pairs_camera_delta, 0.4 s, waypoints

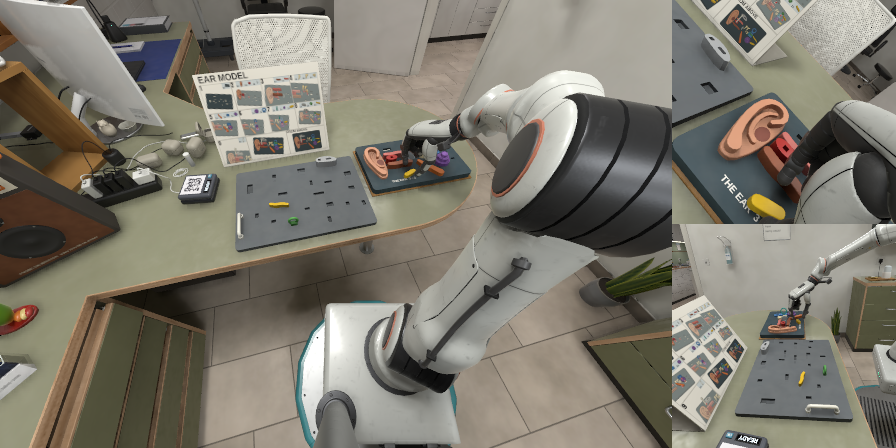R 259 -198 762, -1 52 85, -53 -73 44, 23, tips 21 36 177, 21 98 178, 9 62 105, -14 57 94, -30 56 85. Camera 602, 0 -56 -83

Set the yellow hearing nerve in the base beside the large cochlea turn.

position x=+0 y=+3 z=+3 rotation rx=-0.3 ry=-1.2 rz=-0.4 grip=-1 thumb thumb_x=+0 thumb_y=+1 thumb_z=+0 index index_x=-1 index_y=+0 index_z=+0 middle middle_x=+0 middle_y=+0 middle_z=+1 ring ring_x=-1 ring_y=+0 ring_z=+0 little little_x=+0 little_y=+0 little_z=+0
